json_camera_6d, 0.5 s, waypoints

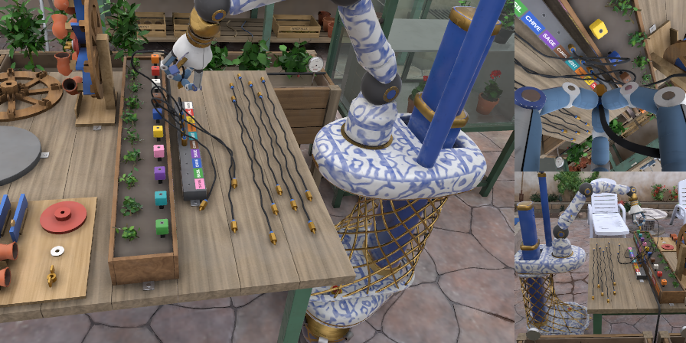R -189 -227 1106, -38 47 79, -52 -82 24, 6, tips 0 -11 132, 10 5 131, -10 6 132. Base. Camera 805, 9 -77 -63
{"arm": {"position": [-0.189, -0.227, 1.106], "rotation": [-0.766, 0.318, -0.559, -0.515, -0.823, 0.238], "gripper": 0.006, "thumb": [0.000, -0.011, 0.132], "index": [0.010, 0.005, 0.131], "middle": [-0.010, 0.006, 0.132]}, "base": [0.000, 0.000, 0.000]}

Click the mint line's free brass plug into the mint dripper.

{"arm": {"position": [-0.188, -0.226, 1.106], "rotation": [-0.766, 0.318, -0.559, -0.516, -0.823, 0.238], "gripper": 0.000, "thumb": [0.000, -0.005, 0.128], "index": [0.001, 0.001, 0.125], "middle": [0.000, 0.000, 0.124]}, "base": [-0.003, 0.075, 0.004]}
